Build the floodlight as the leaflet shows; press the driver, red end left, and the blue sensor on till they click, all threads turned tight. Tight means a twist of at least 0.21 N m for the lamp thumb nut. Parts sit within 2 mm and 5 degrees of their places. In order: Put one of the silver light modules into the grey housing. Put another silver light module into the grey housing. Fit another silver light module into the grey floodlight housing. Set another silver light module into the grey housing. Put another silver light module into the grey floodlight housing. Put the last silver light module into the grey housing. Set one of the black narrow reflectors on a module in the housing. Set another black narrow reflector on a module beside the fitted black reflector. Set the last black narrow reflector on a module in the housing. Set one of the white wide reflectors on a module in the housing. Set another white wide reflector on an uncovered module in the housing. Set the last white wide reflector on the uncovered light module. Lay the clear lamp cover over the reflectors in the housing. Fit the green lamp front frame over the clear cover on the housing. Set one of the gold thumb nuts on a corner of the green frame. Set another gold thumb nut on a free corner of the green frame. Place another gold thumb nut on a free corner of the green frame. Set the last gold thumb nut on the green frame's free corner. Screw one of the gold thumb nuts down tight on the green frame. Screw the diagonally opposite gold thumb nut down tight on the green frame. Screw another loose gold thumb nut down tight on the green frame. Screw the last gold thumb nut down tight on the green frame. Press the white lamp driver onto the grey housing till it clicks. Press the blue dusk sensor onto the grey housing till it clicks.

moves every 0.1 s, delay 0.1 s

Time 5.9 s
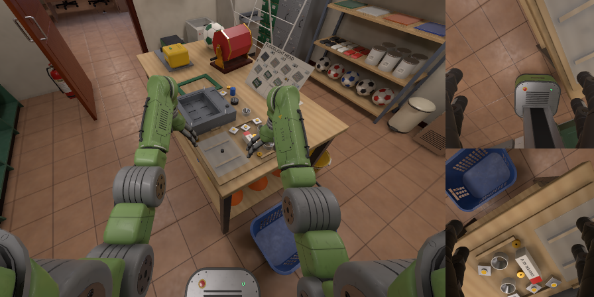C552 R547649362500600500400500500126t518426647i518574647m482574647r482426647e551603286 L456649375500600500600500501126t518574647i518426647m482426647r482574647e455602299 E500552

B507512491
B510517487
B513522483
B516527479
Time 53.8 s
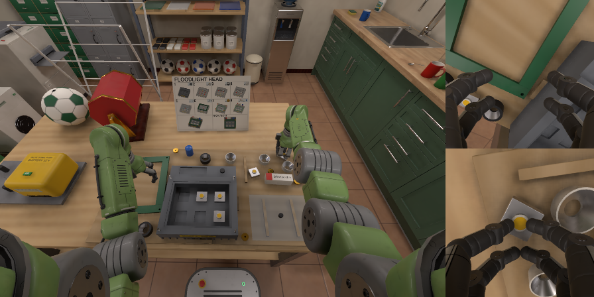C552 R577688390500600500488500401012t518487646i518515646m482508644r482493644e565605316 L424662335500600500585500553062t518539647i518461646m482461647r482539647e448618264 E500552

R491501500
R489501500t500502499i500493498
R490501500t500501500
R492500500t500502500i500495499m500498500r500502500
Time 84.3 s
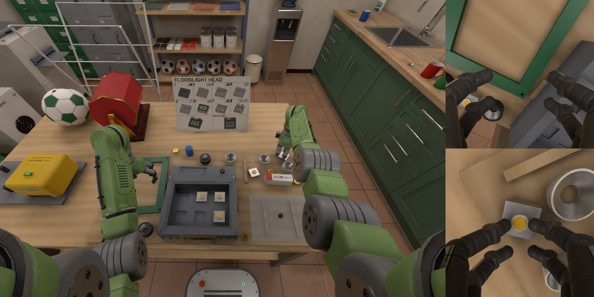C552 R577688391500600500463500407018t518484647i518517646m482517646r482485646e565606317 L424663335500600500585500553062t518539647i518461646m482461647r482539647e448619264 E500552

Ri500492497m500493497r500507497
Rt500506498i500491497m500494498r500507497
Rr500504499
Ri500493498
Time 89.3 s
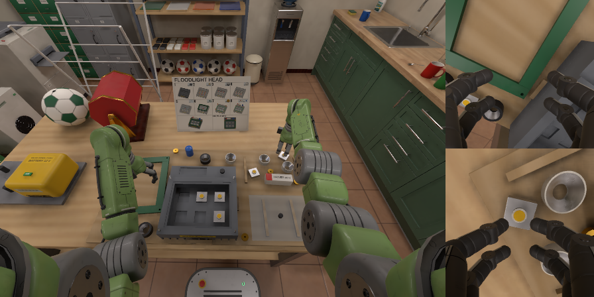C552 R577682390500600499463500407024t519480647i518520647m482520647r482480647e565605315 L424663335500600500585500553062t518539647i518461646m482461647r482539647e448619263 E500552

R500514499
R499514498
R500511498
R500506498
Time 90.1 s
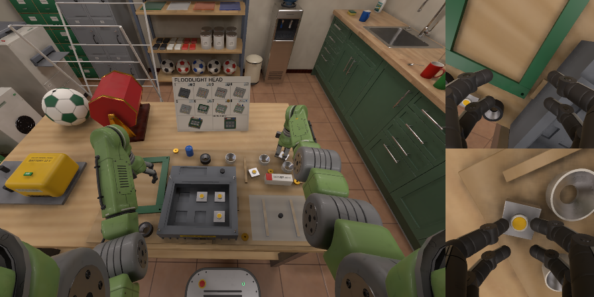C552 R577688391500600500463500407024t519481647i518520646m482520647r482480647e565605317 L424663335500600500585500553062t518539647i518461646m482461647r482539647e448619264 E500552

Rt500505500
Rt500504500i500496500m500496500r500504500
Rt500505498i500492497m500493497r500507497
Rt500505498i500492497m500493497r500507497
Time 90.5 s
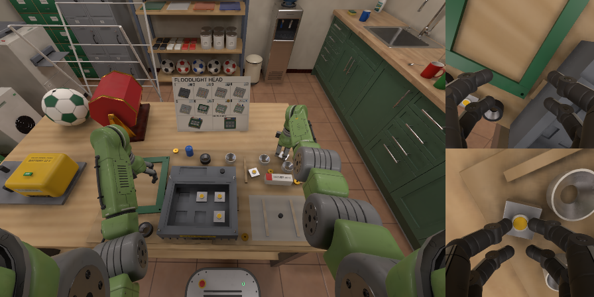C552 R577688391500600500463500407017t519485647i518517647m482514646r482486646e565605317 L424663335500600500585500553062t518539647i518461646m482461647r482539647e448619264 E500552

Rt500507497i500491497m500493497r500507497
Rm500496499r500504499
Rt500506498
hold
R499501497
R497501498
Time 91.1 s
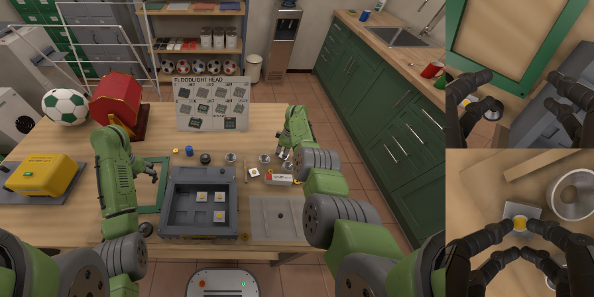C552 R577688391500600500463500407013t519486646i518515646m482507644r482493644e565605317 L424663335500600500585500553062t518539647i518461646m482461647r482539647e448619264 E500552

R494501499
R490501499
R488502499
R490502499
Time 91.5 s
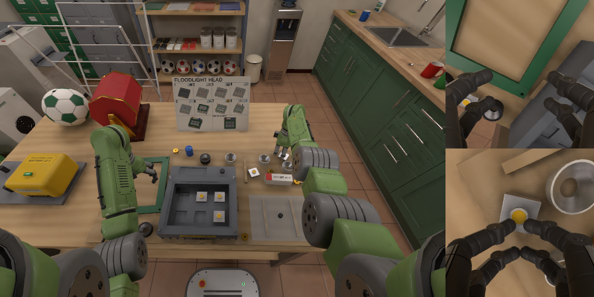C552 R574688392500600500463500407005t519489645i518510644m482507644r482493644e564605318 L424663335500600500585500553062t518539647i518461646m482461647r482539647e447619264 E500552

R492500499t500502500i500497500m500498500r500502500
Rt500499501i500501501m500501501r500499501
Rt500494502i500506502m500507502r500493502
Rt500490502i500510502m500510502r500490502
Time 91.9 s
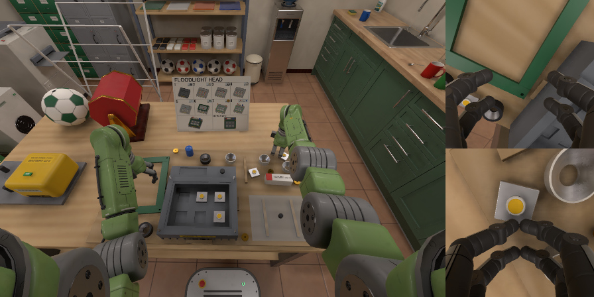C552 R572689392500600500463500407001t519492644i518508644m482508645r482492645e562605318 L424663335500600500585500553062t518539647i518461646m482461647r482539647e448619263 E500552

Rt500490502i500509502m500509502r500491502
Rt500492502i500508502
R500499498t500493501i500506501m500504500r500496500
R500495499t500486501i500508500m500508500r500492500
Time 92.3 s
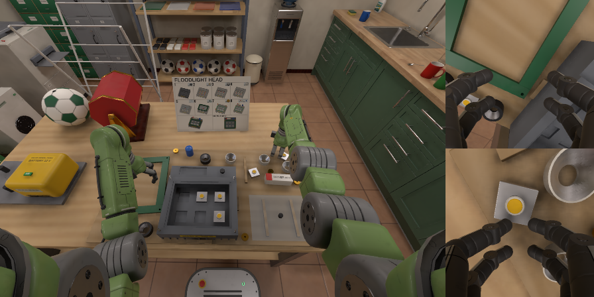C552 R572689392500600500463500407019t519484646i518518647m482517647r482483647e562605318 L424663335500600500585500553062t518539647i518461646m482461647r482539647e448619264 E500552

R500489499t499480501i500511500m500513500r500487500
R501486498500501501500t500484500i500513500m500514500r500486500
R502488496500503501500t500494500
R504490496500507500500t500501500e502498499
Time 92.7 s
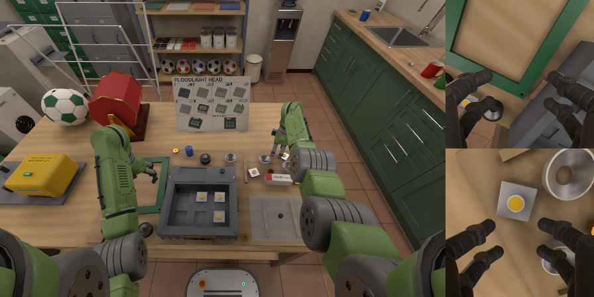C552 R572686391500600500463499407048t518465647i518529647m482529647r482471647e562606316 L424663335500600500585500553062t518539647i518461646m482461647r482539647e448619263 E500552

R506491495500510500500e503499499
R508494495500513500500e504500499
R509499495500514500500e504502499
R507500496500511500500e503501501
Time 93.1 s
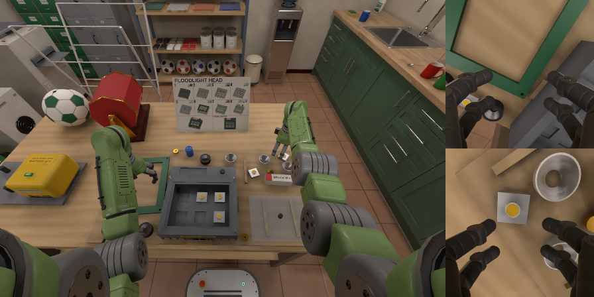C552 R575683390500600500448499414053t518466647i518534647m482534646r482466646e564607315 L424663335500600500585500553062t518539647i518461646m482461647r482539647e448619263 E500552

R504500497500507500500e502500501
R502500498e501499502
Re500499502
hold
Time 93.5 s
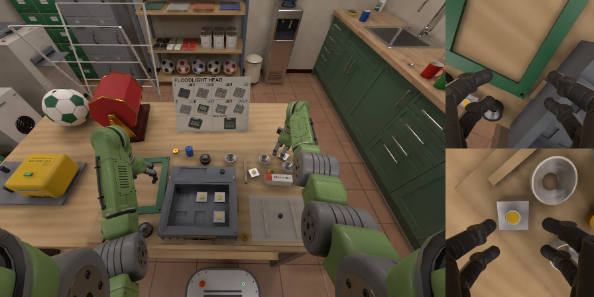C552 R576684390499600500441499419053t518466647i518534647m482534646r482466646e564608315 L424663335500600500585500553062t518539647i518461646m482461647r482539647e447619263 E500552

hold
R500498498t500506500i500494500m500495500r500505500
R500497498500498500500t500512500i500489500m500489500r500511500
R500496499500495500500t500513500i500488500m500488500r500512500
R500495499500493500500t500504499i500494499m500494499r500505499
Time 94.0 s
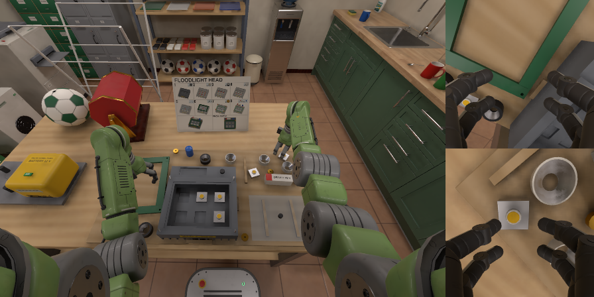C552 R577683390499600500443499418037t518474647i518527647m482527647r482473647e565608314 L424663335500600500585500553062t518539647i518461646m482461647r482539647e448619263 E500552

R501495499500490500500t500514495i500480493m500480493r500520493
R501495499501489499500t500502500i500497500m500497500r500503500
R501496499501489499500t500508498i500490497m500490497r500510497
R500497499500491500500t500495502i500507503m500506503r500494503
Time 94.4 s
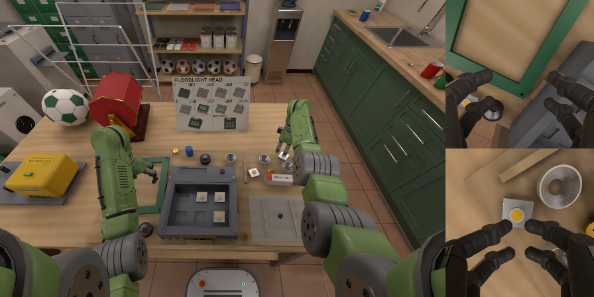C552 R577681390500600500453500412013t518484644i518514644m482514643r482486643e565607314 L424663335500600500585500553062t518539647i518461646m482461647r482539647e448619263 E500552

R500497499500494500500i500505502
R500498499500496500500
Rt500499501m500503501
R500499498500499500500
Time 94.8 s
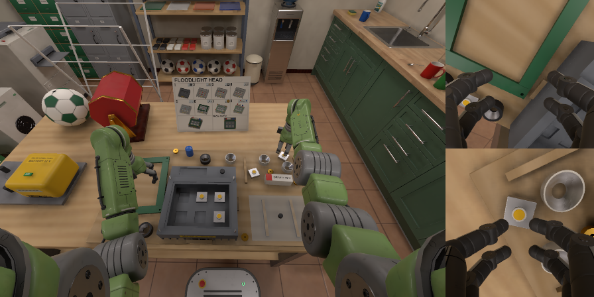C552 R577681391500600500462500407023t518480646i518519646m482519646r482481646e565606315 L424663335500600500585500553062t518539647i518461646m482461647r482539647e448619263 E500552

hold
hold
R500503499
R500508499
R500513498
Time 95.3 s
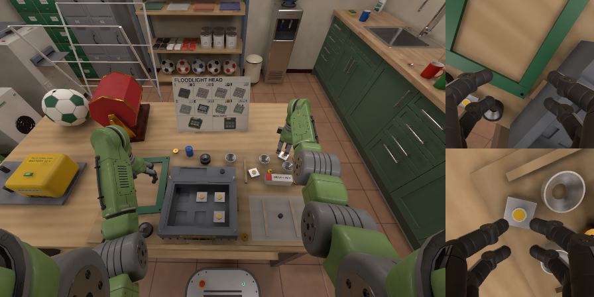C552 R577681391500600500463500407023t518480647i518519646m482520646r482481646e565606315 L424663335500600500585500553062t518539647i518461646m482461647r482539647e448619263 E500552

R500515498
R500515498
R500511499
R499506498
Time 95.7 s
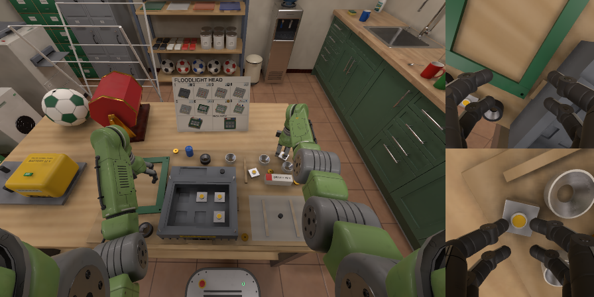C552 R577687391500600500463500407023t518480647i518519646m482520646r482481646e565606316 L424663335500600500585500553062t518539647i518461646m482461647r482539647e448619263 E500552

hold
Rt500499500i500501500
Rt500503500i500498500m500498500r500502500
Rt500505500i500496500m500496500r500504500
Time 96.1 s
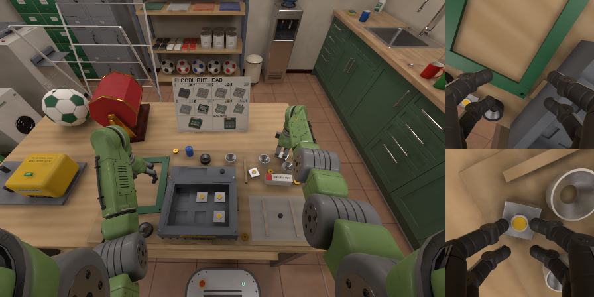C552 R577689391500600500463500407023t518481647i518519646m482520646r482481646e565606317 L424663335500600500585500553062t518539647i518461646m482461647r482539647e448619263 E500552

Rm500495500
Rt500504500i500496500m500495500r500504500
Rt500506497i500492497m500493497r500507497
Rm500494497
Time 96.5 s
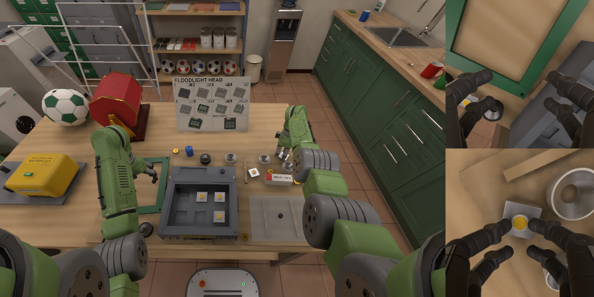C552 R577689391501600500463500407017t518484647i518517646m482516646r482484646e565606317 L424663335500600500585500553062t518539647i518461646m482461647r482539647e448619263 E500552

Rt500507498i500491497m500494498r500506498
hold
hold
hold
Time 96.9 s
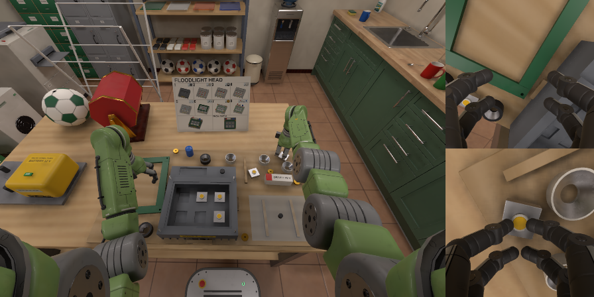C552 R577689391501600500463500407013t518486646i518515645m482508644r482491644e565606317 L424663335500600500585500553062t518539647i518461646m482461647r482539647e448619263 E500552

hold
R497501498
R494501499
R491501499
R489502499
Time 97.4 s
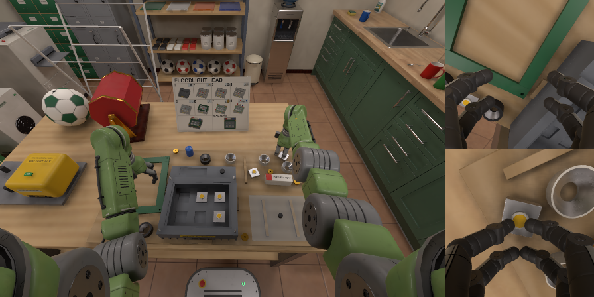C552 R576689391501600500463500407010t518488646i518513645m482507644r482492644e564606317 L424663335500600500585500553062t518539647i518461646m482461647r482539647e448619264 E500552

R490502499r500501500
R492500499t500503499i500495499m500497499r500503499
R495499499t500499500i500500501m500501500r500500501
Rt500493502i500506502m500506502r500494502
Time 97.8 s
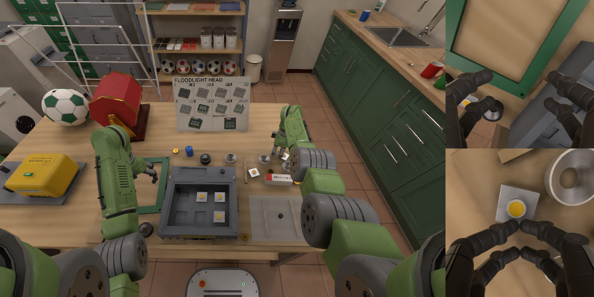C552 R573689391501600500463500407000t518492644i518508644m482507644r482492644e563606317 L424663335500600500585500553062t518539647i518461646m482461647r482539647e448619263 E500552

Rt500490503i500511503m500510503r500490503
Rt500490502m500509502r500491502
Rt500492501m500506501
Rt500494501i500504501
